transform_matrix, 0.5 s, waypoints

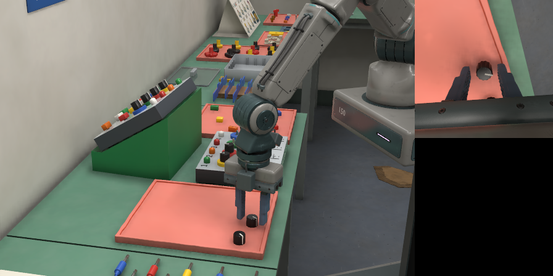R 564 267 814, 0 0 -100, -68 73 0, 40. Base. Camera 978 1271 1420, -28 -89 -37, -95 30 0
matrix: -0.731 -0.682 0.000 0.564 -0.682 0.731 0.000 0.267 0.000 0.000 -1.000 0.814; gripper: 0.040
base: 0.000 0.000 0.000

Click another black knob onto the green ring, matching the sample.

matrix: -0.731 -0.682 0.001 0.563 -0.682 0.731 0.000 0.267 -0.001 0.000 -1.000 0.811; gripper: 0.000
